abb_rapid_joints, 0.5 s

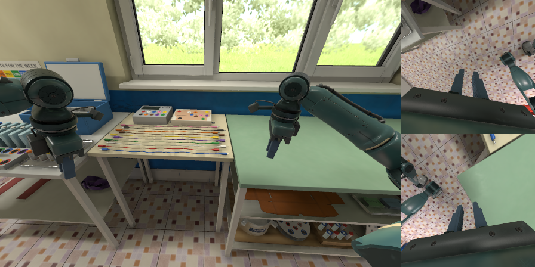R joints 66 65 -44 109 87 -114 -16, 415 -345 154, 3 1 -100, 82 -57 2, 23. L joints 111 41 -99 100 97 -104 4, 462 229 180, 2 26 -97, -79 -59 -18, 20. Torso joints 264. Base. Head -16 32. Camera 115 -24 454, 82 -23 -53, -27 -96 0
T_ROB_R: MoveAbsJ [65.7,65.1,-44.1,109.1,87.3,-113.6,-15.8], vmax, fine, tool0;
T_ROB_R: g_MoveTo 22.6;
T_ROB_L: MoveAbsJ [111.2,41.1,-99.5,99.9,97.0,-103.9,4.4], vmax, fine, tool0;
T_ROB_L: g_MoveTo 19.9;
Set_torso [264.1];
Set_base [0.0,0.0,0.0];
Set_head [-15.6,31.8];

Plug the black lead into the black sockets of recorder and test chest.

T_ROB_R: MoveAbsJ [99.2,50.7,-87.8,106.7,86.7,-115.4,-29.7], vmax, fine, tool0;
T_ROB_R: g_MoveTo 19.6;
T_ROB_L: MoveAbsJ [119.2,42.1,-113.0,104.9,96.0,-103.4,-25.7], vmax, fine, tool0;
